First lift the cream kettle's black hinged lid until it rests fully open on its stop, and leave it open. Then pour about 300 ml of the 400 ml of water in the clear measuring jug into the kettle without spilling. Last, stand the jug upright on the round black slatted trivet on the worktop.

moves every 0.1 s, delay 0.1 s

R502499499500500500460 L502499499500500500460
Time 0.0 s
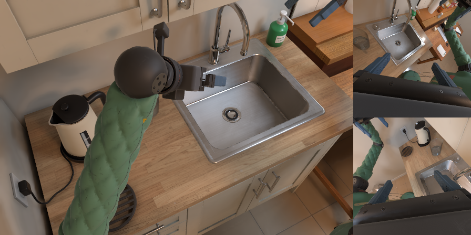C555 R585631422431564466475523594110e706688451 L516631367550567554586470458110e452689264

R498501497500502501460 L500500499501501500460
R492505495501506501460 L497502499503503499460
R486509492501509501460 L493505500506505497460
R483511491501511501471 L490507500507507496500
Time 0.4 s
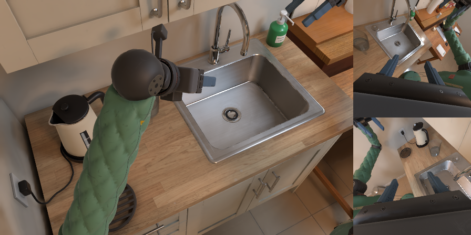C555 R582633421429564470479522595070e706689451 L515632367552565555584470455059e452690262

R478514489501513501500 L487509499509508496500
R475517488501516502500 L485512500510510495500
R472520486501518502500 L479515500512510494500e507528480
R472520485502519502500 L473518501513510493500e508524474
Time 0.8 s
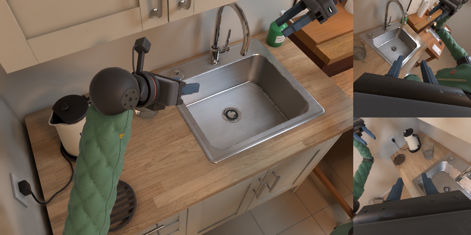C555 R571641416423563488502521598049e703689451 L507638367565552555574472439047e455701253

R470521485502519501500 L466520501513506494500e509525475
R469522484502519501500 L459522502512501496500
R467523486502519502500 L456523505510496499500
R465523486503519502500 L454524507508492501500
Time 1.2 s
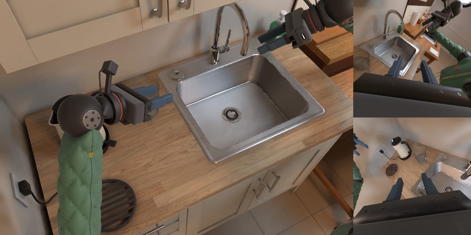C555 R559649411422562508525518595049e696687452 L493646368570539560570477432047e458709244

R463525487503519502500 L452524508506488502500
R460528486503519502500 L450524508504485503500
R458528487504518502500 L450523508502484505500
R458528488504516502500 L452522509501483506500
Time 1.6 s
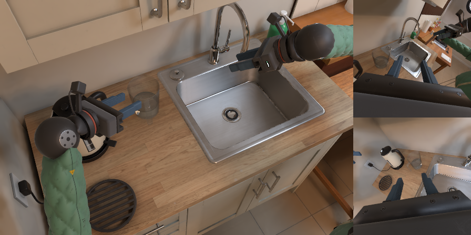C555 R542660405426559531549516586049e678686451 L472657371558535574581485444047e462718238

R457528491504515502500 L453522510500482505500
R457528494505513502500 L455521510499481505500e503503492
R455528495505511502500 L454522510499481505500e502500493
R455528496505509502500 L455521510498481505500e500495493
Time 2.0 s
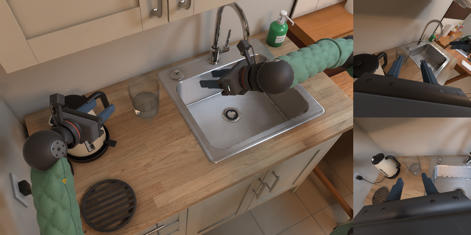C555 R523672402432554550565512575049e657688446 L452667375535539585593491465047e464720232

R453529497505508502500e457507482 L456521511497481505500e499493493
R454528499505506502500e464490486 L458521511497482504500
R454527501505505502500e467472488 L460522512496482504500
R453527503506504502500e467468487 L461522512496482504500
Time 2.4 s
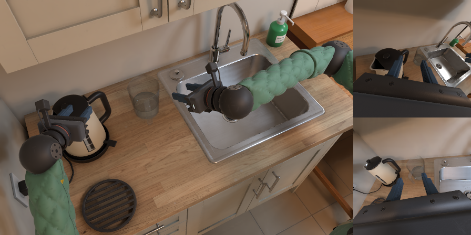C555 R503685401437549560572509569049e640688440 L433677380511543589599495490047e464717229

R454527504505503502500e466465484 L466520512497485503500e497494502
R454527506505502502500e465462481 L472518512497487502500e498499507
R454526507505501502500e463465477 L480515512497490501500e496497513
R454527508505500501500e461478474 L487511510498494501500
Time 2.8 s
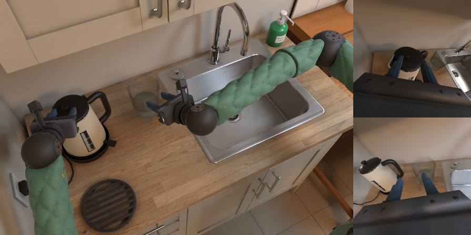C555 R481699403438541567575505566049e623668431 L418687386490548587599499512047e462712230

R454527509505500501500e460485471 L494506506499497501500
R453527510505499502500e459493469 L499502502
R454525511505499502500e462507470
R458525512504499502500e466521472
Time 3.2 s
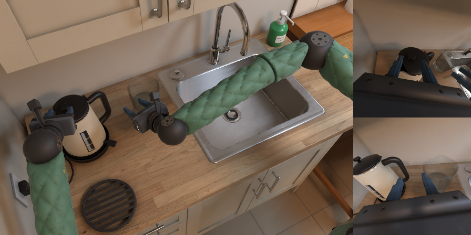C555 R461710407437534570575502566049e609664421 L415689388487549586599500515047e461712231

R462524513503499501500
R468520512503499501500 L502498500
R475515511
R483511508501500500500
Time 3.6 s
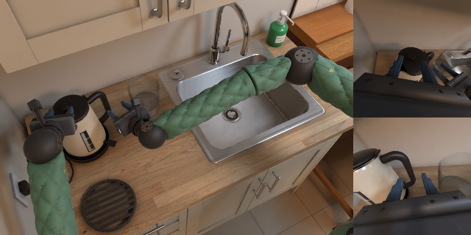C555 R448719412436530571574500567049e601670414 L416689388487549586599500515047e461712231

R491506506501500500500
hold
R501499501
hold
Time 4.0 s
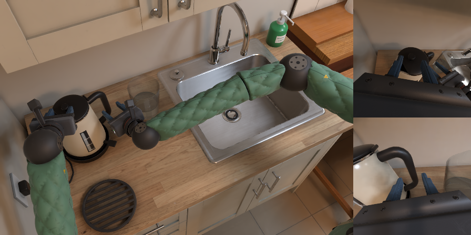C555 R444721414436529571574500567049e598674410 L416689388487549586599500515047e461712231

hold
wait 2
R503497499 L503497498
L503496498
hold
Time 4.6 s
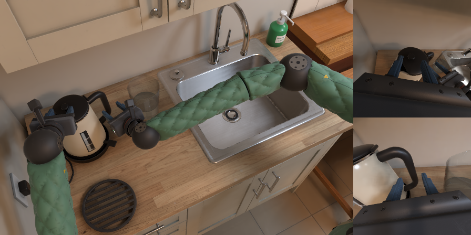C555 R444721414436530571574500567049e598674410 L416689388487549586599500515047e461712231

hold
hold
R498500504 L500503505
R494502509 L499507512
R491504513 L498510517
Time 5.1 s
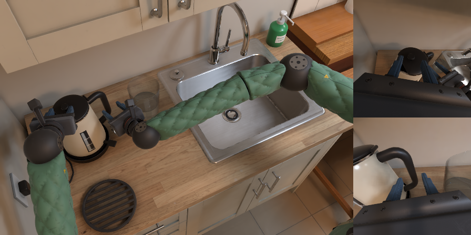C555 R443722415436530571574500567049e597674410 L416690389487549586599500515047e461713234

R489504513 L498510518
R488504513 L499510516
R489503512 L499507512
R492503512 L501502506
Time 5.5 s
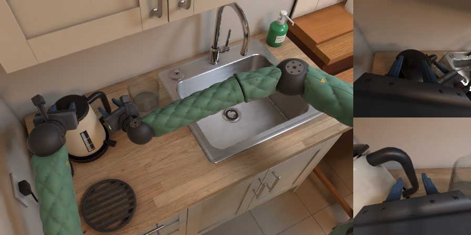C555 R438724420436530571574500567049e595677407 L414694396487549586599500515047e461716239

R494501509
R498500504
hold
L501498499
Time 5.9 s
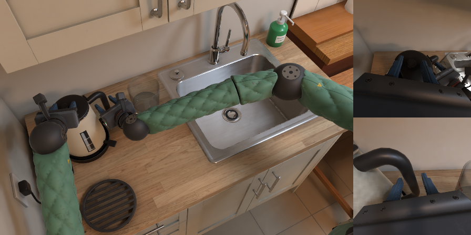C555 R435725424436530571574500567049e593679405 L414695398487549586599500515047e461717241

hold
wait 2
R501498499
hold
hold
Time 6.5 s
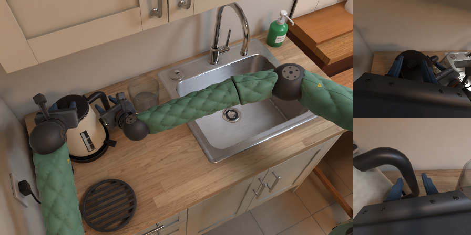C555 R435726424436530571574500567049e593679405 L414695398487549586599500515047e461717241

hold
R502498499500500500460 L502498499500500500460
R502498499500500500460 L502498499500500500460
R502498499500500500460 L502498499500500500460
R502498500500500501465 L502497499500500500461
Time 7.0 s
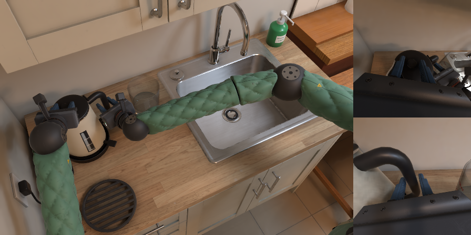C555 R435726424436530571574500567025e593679405 L414695398487549586599500515028e461717241

Re492503490
hold
R501498499499500501500 L501498499
hold
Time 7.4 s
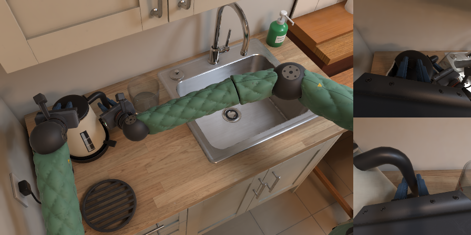C555 R435726424436529571574499567024e592677404 L414695398487549586599500515023e461718241

hold
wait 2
L502496499499500502500
L502494500497500504500
L502492500494500506500
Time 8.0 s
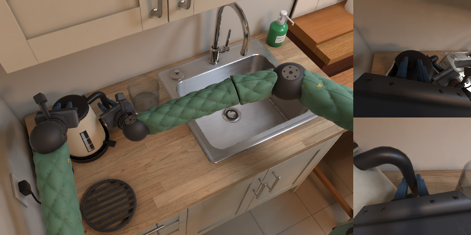C555 R435726424436530571574498567023e592677404 L414695398486550585599502514023e460717242

L503491500493500508500
L504489501491499510500
R504496500 L505486501489499512500
L506484502487500514500
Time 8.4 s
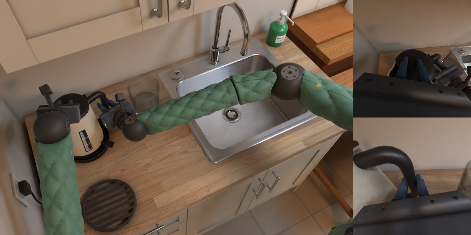C555 R434726424436530571574501567023e592678404 L415694399481558580598513514023e459713244

L506484503487500514500
L507486503487500513500
L507488504487500513500
L508488505487500513500
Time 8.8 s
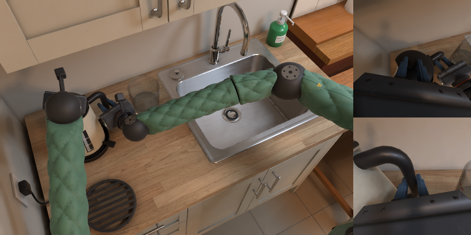C555 R435726423437530571574498567023e592677404 L417689401468567567593536509023e456708251

L509488506487500512500
L509488506487500512500
L509489506487500512500
L510490506487500513500
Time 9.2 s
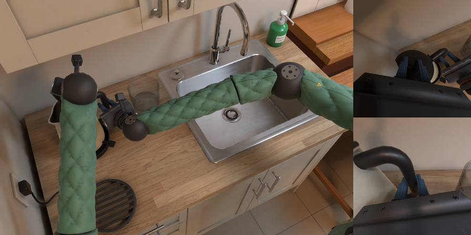C555 R435726424437530571574499567023e592677404 L420685404453571552583556498023e455704264

L510491506487499513500
L510492507487499513500
L511492508487500513500
L511494508487500513500
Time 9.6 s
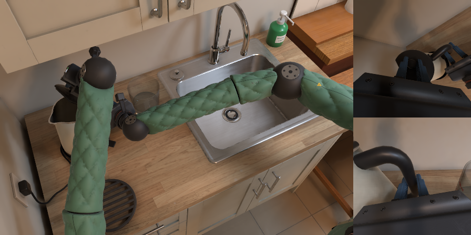C555 R435726424436530571574499567023e593677404 L422683407441570539572568488023e454702272

L511495507487500513500
L511496507487499512500
L511496508488500511500e501492520
L510497507490500510500e500487516
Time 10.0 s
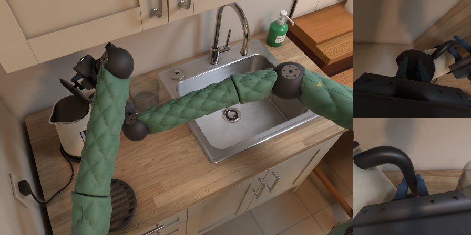C555 R435726424436530571574499567023e593677404 L426683410427563525557577472023e455698282

L509498505492500509500e499484511
L507499503494500506500e499487508
L505498502496500504500e500492508
Le500496505
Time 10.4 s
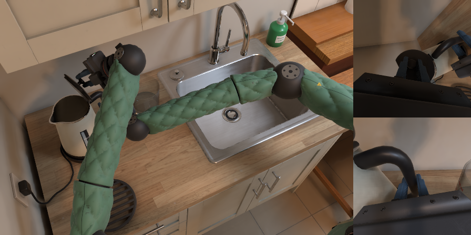C555 R435726424436529571574499567023e593677404 L428683412421558519549579464023e454692284

L503498500
hold
L503498500
R501496499499500501515 L502499500500500500517
hold
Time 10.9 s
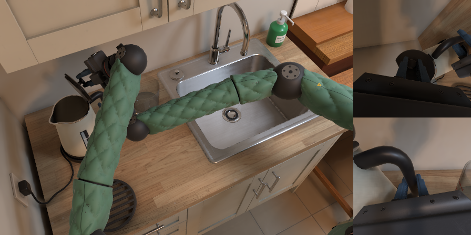C555 R435726424436529571574499567023e593677404 L428683412420557518548579463023e454690284

hold
L502498500
hold
hold
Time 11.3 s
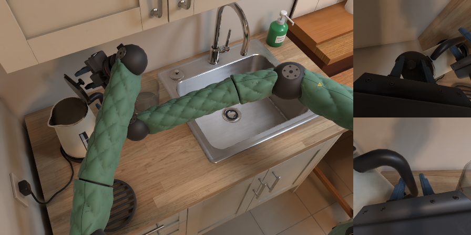C555 R435725424436529571574499567038e592677404 L428683412420557518548579463040e454690284

R503499499 L503498499
R507496494 L509494499e500495503
R512493488 L516489499e499486503
R517490482 L524484498e498478502
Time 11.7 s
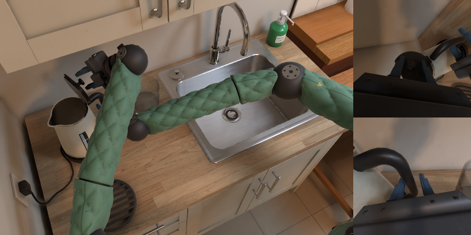C555 R435726423436530571574500567038e593677405 L429683412420557518548579463040e454690284

R520490479 L529484498501501499500e499484504
R523490477498499499500 L535484499504504498500e500493503
R526490475497496497500 L542486500507507496500
R531490472495492495500 L551486501509510495500
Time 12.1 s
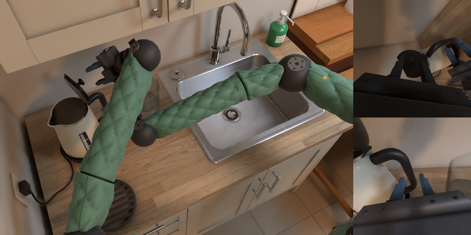C555 R444722414435531570573500568038e599672412 L442676412422558523548580464040e453682284

R537490471493490493500 L556486501511512493500
R541491472493487492500 L559486501511513491500
R541493476494485492500e534487527 L558487501511513490500
R539496482495483493500e535488526 L556487501511513490500
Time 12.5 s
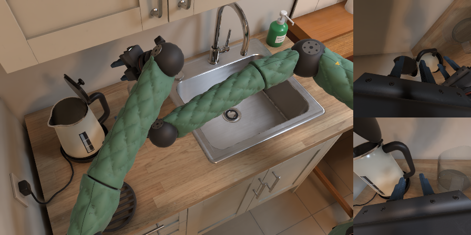C555 R457719404430541558564500577038e609667421 L461672412431560541550580468040e453683282

R538498486495483493500e536491525 L555487499510513489500
R536500492497482495500e536492523 L553486497509513488500
R534501497498481496500 L552484496509513487500
R531504502499481498500 L551484495509512486500
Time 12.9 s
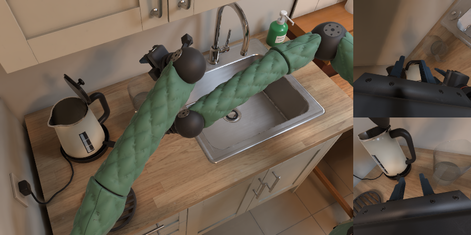C555 R474718398422551536541500591038e629660434 L486667412453562563558576469040e453685281

R529505507499481500500e538500519 L550482494508512486500e502513502
R527508511500481502500e537504518 L549481491507512486500
R523508514500481504500e533506515 L547479490506512485500
R520511517500482505500 L546475487506512484500
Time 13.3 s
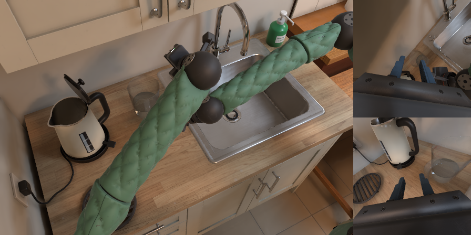C555 R485721401415550514516500599038e646660442 L506660409477561576566567467040e453687281

R516511518500483506500e526520511 L544473485506511484500
R510513519500484507500e522527509 L542472482505510484500
R505514520500485508500e515529506 L542470481504510483500
R498513517499487508500e503523502 L539467479503510483500
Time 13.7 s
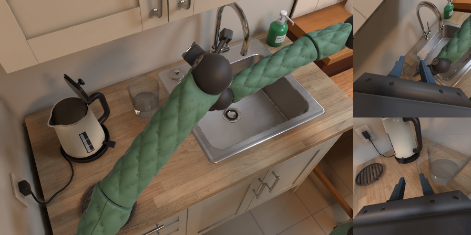C555 R490727409410543493492500600038e657670447 L524650403502557582575554461040e453687282

R493512512499490507500 L538465477503510483500
R490510506499494505500 L535464475502510482500
R489507502500496503500 L535462474501510482500
R494503500 L533462473500509483500
